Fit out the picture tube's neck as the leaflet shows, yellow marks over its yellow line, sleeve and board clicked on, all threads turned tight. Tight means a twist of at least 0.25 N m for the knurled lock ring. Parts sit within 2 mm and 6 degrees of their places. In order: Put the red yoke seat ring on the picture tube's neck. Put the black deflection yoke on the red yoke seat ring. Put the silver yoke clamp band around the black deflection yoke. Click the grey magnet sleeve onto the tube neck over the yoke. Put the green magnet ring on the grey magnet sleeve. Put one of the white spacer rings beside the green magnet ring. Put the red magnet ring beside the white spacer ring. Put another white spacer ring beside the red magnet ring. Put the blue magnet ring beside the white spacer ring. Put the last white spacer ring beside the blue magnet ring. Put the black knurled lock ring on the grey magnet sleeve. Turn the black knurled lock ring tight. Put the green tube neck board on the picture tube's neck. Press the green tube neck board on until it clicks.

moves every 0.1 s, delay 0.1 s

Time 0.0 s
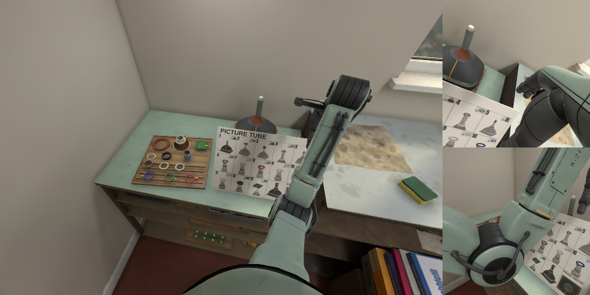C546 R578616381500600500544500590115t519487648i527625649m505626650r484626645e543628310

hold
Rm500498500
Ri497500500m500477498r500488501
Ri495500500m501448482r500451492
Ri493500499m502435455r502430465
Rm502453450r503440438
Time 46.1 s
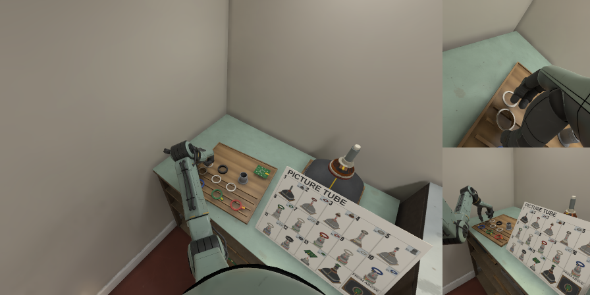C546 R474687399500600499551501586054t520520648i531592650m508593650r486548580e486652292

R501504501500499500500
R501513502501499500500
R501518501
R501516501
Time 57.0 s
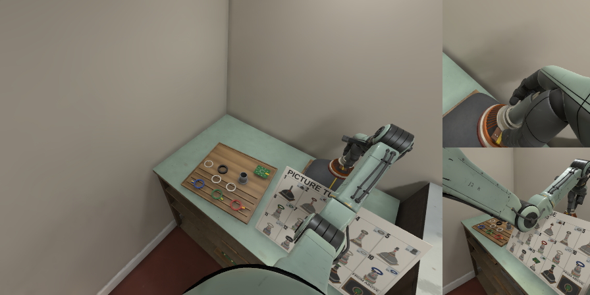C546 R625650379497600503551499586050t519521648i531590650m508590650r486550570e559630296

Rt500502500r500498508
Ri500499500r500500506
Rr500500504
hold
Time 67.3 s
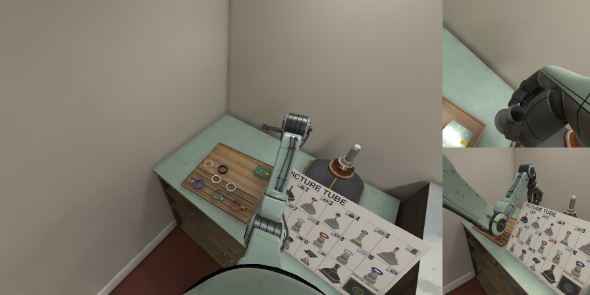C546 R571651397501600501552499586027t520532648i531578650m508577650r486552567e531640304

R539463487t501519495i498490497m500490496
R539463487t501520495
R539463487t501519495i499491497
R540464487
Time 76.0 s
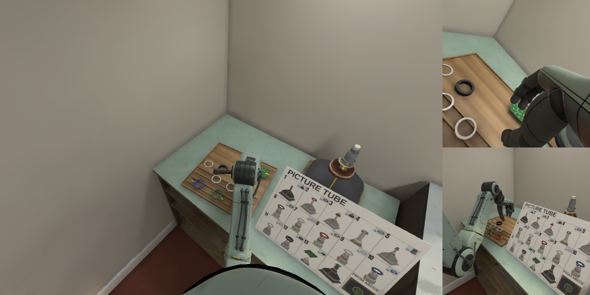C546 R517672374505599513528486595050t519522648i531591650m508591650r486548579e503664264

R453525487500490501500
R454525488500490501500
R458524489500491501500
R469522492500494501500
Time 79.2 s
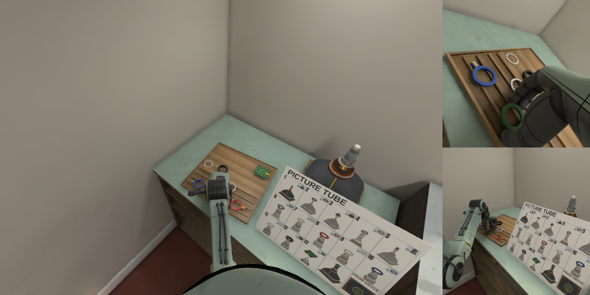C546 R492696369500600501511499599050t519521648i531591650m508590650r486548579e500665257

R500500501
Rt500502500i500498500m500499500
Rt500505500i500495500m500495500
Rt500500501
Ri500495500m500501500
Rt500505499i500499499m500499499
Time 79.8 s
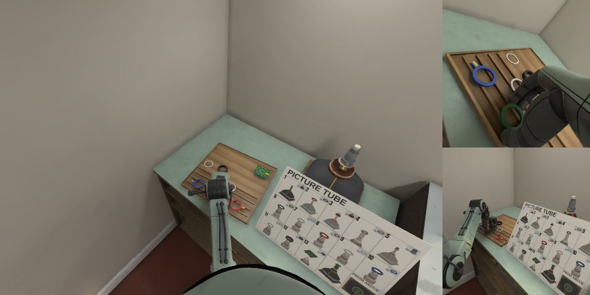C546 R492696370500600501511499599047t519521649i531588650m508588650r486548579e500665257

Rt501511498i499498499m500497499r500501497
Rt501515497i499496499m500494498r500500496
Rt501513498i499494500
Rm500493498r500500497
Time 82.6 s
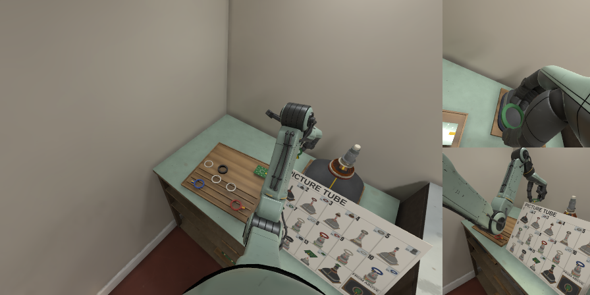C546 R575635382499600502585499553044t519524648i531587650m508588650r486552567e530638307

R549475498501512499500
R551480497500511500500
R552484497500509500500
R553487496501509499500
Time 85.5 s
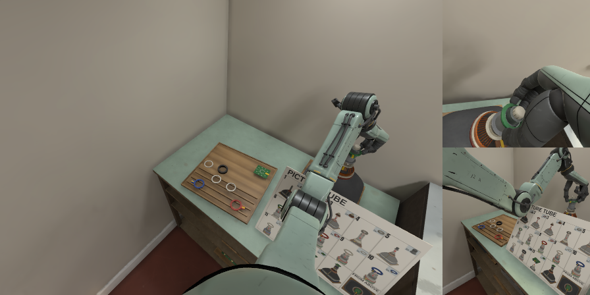C546 R625636379501600501599499510044t519524648i531588650m508588650r486552567e551622311

R500502500500506500500
R500502500500506500500
hold
hold
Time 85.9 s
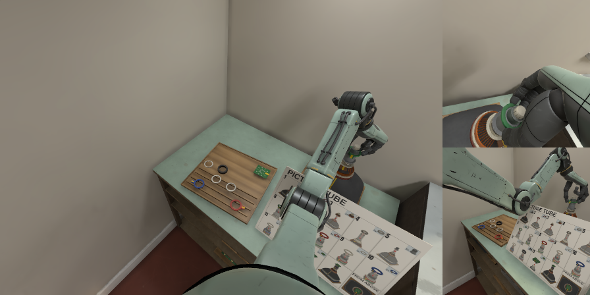C546 R625637379501600502600499502044t519524648i531588650m508588650r486552567e550621312

hold
R500508500
R500517500
R499519500
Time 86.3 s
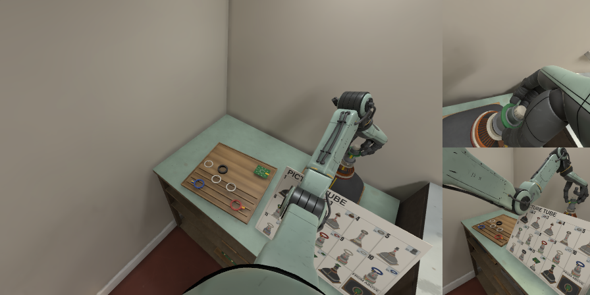C546 R625639379501600501600499502044t519524648i531588650m508588650r486552567e550623311

R500515500
R500511500
R499508500
R499504500
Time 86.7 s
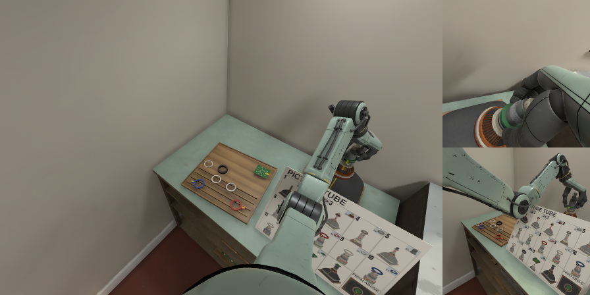C546 R625645379501600501600499502044t519524648i531588650m508588650r486552567e549625310

hold
R500500500
hold
Rt500509499i499495499m501495499
Rt500503500i500498500m500498500
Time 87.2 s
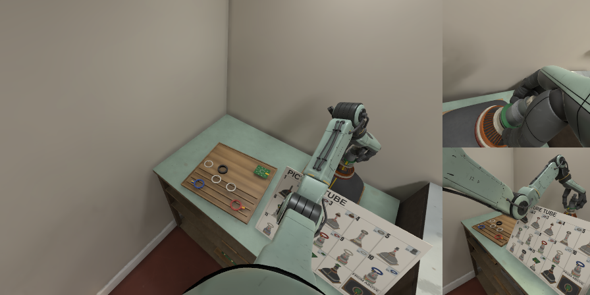C546 R625646379501600501600499502045t519524648i531588650m508588650r486552567e549625309

Rt500499500i500501500m500501500
hold
Ri500501500m500501500
Rt500499500i500501500m500501500
Rt500497500i500503500m500503500
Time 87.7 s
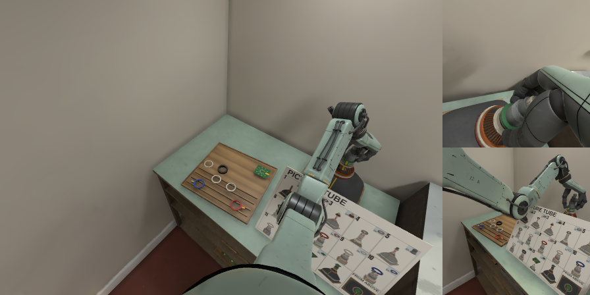C546 R625646379501600501600499502048t519522648i531590650m508590650r486552567e549625309

Rt500496500i500504500m500504500
Rt500498500i500503500r500499502
Rr500497507
Rr500497509
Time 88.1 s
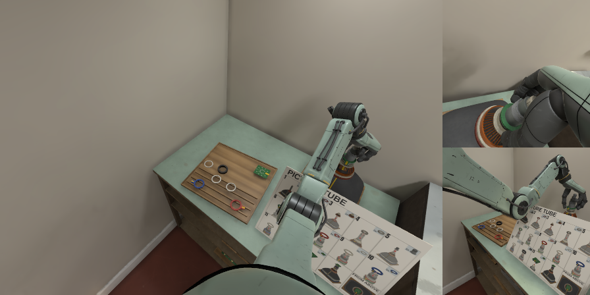C546 R625646379501600501600499502055t519519648i531593650m508593650r486551569e549625309

Rr500497508
Rr500499506
hold
hold
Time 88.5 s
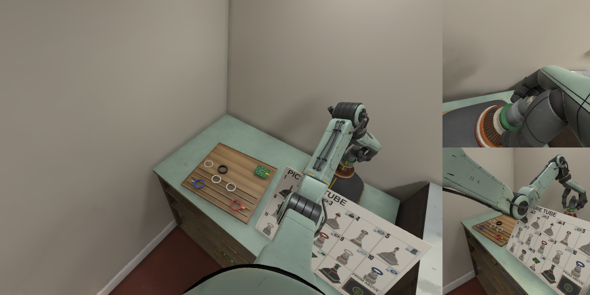C546 R625646379501600501600499502055t519519648i531593650m508594650r486548579e549625309

R500488500t500501500i500499500m500499500r500500501
R500474500t501505500i499497500m500497499r500501500
R499461500t500501500i500498500m500498500r500500501
R496454499t500502500m500498500
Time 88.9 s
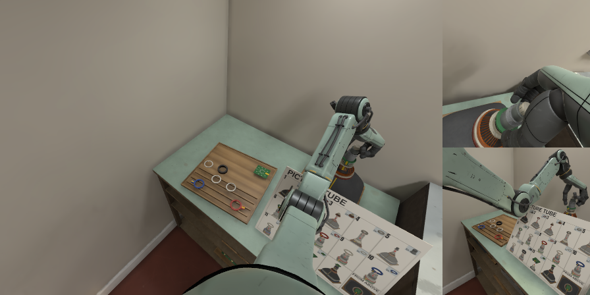C546 R625636379501600502600499502050t519522649i531591650m508591650r486549579e550621312

R485456499500498501500
R471466500499495501500
R458485500499493500500
R450503499499492500500
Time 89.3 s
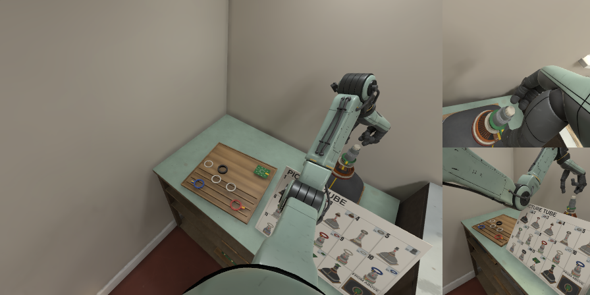C546 R613622379501600502600499508050t519522649i531591650m508591650r486548580e547620315

R448516499499492501500
R449520499499492501500
R451523499499492501500
R451525499499492501500
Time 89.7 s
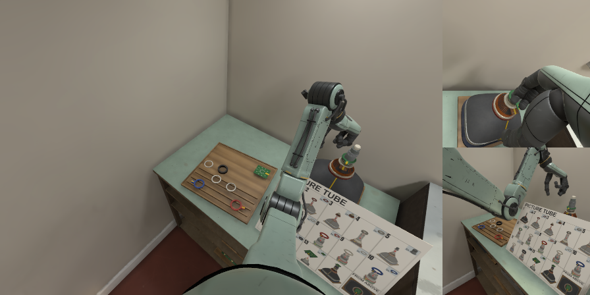C546 R591629378501600502598499520049t519522649i531591650m508591650r486548580e535632312

R451526500499492501500
R451526500499492501500
R452525499500492501500
R453525499500491501500
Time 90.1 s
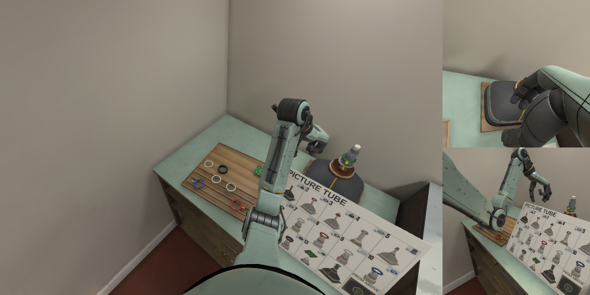C546 R570640378501600501595499532049t519522649i531591650m508591650r486548580e522642305

R452525499499491501500
R452524499499492501500
R452524499500492500500
R453524499500492500500
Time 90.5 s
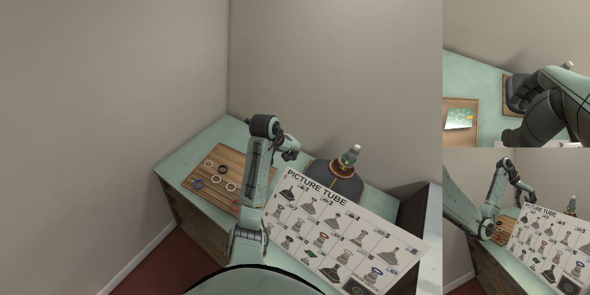C546 R549651378501600501590499544049t519522649i531591650m508591650r486548580e511650297

R453524499500492501500
R453524499500492501500
R453525500500492501500
R453526500499492501500
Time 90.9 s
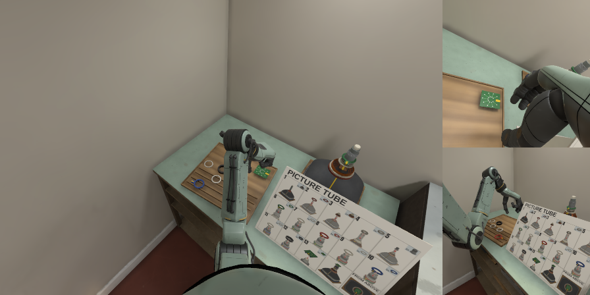C546 R528661378501600501584499555049t519522649i531591650m508591650r486548580e503656288

R457531499499493501500
R463535499500493500500
R472541499500495501500
R481543500500497501500
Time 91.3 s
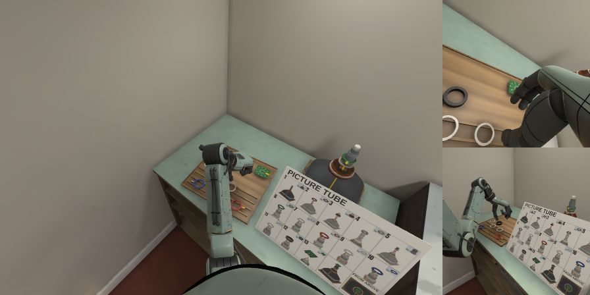C546 R512677378501600500578500562049t519522649i531591650m508591650r486548580e498659280

R490537500
R496526500501499501500
R499514500
hold
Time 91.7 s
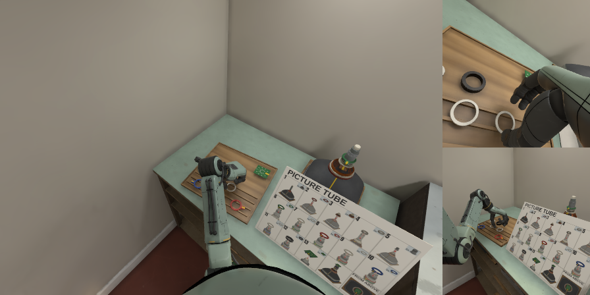C546 R508689378500600500577500564049t519522649i531591650m508591650r486548580e497661275

hold
hold
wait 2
R501499499
hold
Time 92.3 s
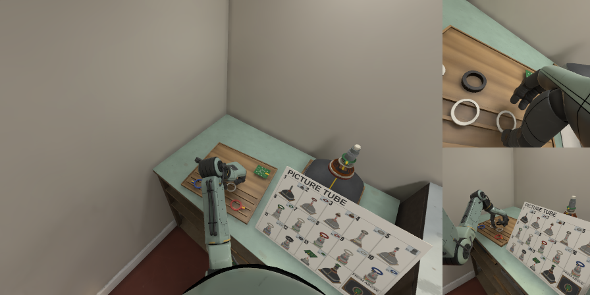C546 R509689378500600500577500564049t519522649i531591650m508591650r486548580e498661275

hold
hold
R500508500
R500516499500500499500
R500516499
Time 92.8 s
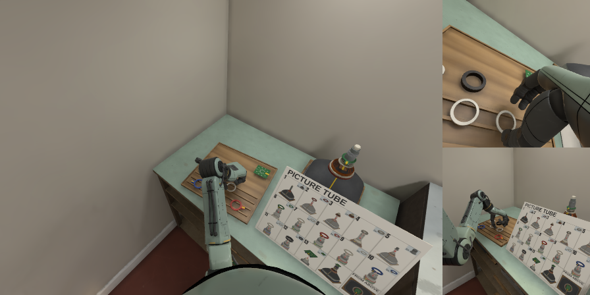C546 R509691378500600500577500564049t519522649i531591650m508591650r486548580e498661274

R500511500500500500500
R500509500
R500508500
R500505500
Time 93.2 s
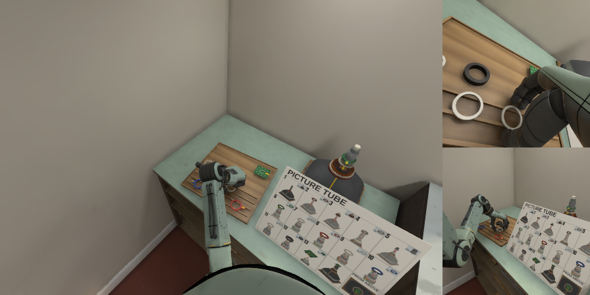C546 R509696378500600500577500564050t519522649i531591650m508591650r486548580e498662273

Rt501500500
hold
Rm501500500
Rt501501500i500498500m501498500
Rt500504500i500495500m500495500
hold
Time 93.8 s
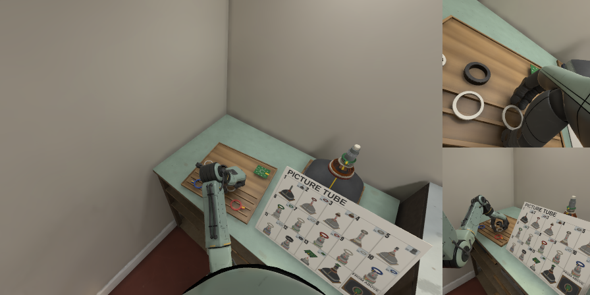C546 R509696378500600500577500564048t519522648i531589650m509589650r486548580e498662273

Ri500495500m500495500
Rt501505500i500495500m500500499
Ri500495500m500501500
Ri500495500
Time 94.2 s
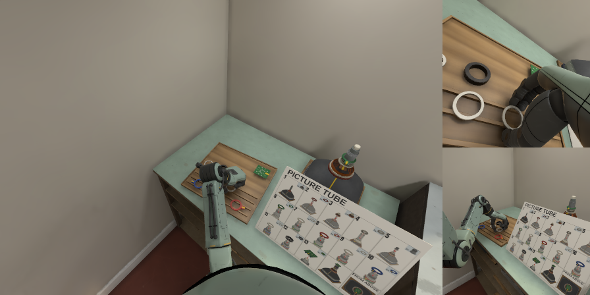C546 R509696378500600500577500564044t519523649i531584650m508588650r486548580e498662273

Rt501503500i499499500m500497500r500500499
Rt501507499i499497499m500496499r500501497
Rt501511498i499495498m500494498r500500496
Rm500495499
Rt501511498i499495499m500495499r500500497
Rt501510499i499494499r500500497
